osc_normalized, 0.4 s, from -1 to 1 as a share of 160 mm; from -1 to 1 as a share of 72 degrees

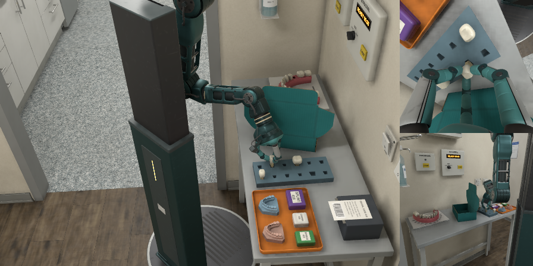R 153 -275 67, 13 -11 -99, 34 94 -6, 17, tips 0 -17 151, 15 8 152, -15 9 152. Base. Camera -745 -1003 1135, 48 61 -63, 74 -67 -7

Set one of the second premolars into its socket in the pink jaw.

[-0.001, 0.002, 0.085, 0.000, 0.000, 0.000, 0.97, 0.000, 0.000, 0.000, 0.000, 0.000, 0.000, 0.000, 0.000, 0.000, 0.000, 0.000, 0.000]
